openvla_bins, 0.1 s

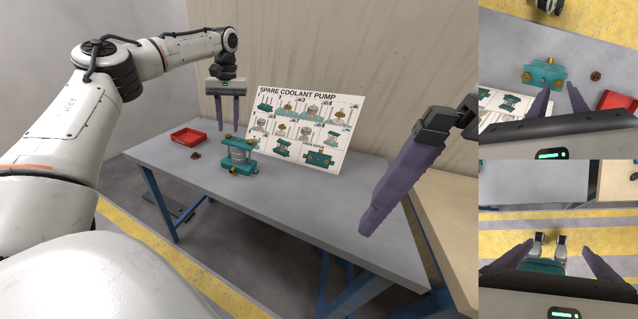R 204 98 148, 0 82 57, 78 36 -52, 128. L -41 -118 592, 0 82 57, -99 -7 10, 44. Base. Camera 407, 0 -82 -57

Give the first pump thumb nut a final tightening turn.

128 128 128 128 128 128 255 132 123 122 128 95 105 88 128 128 128
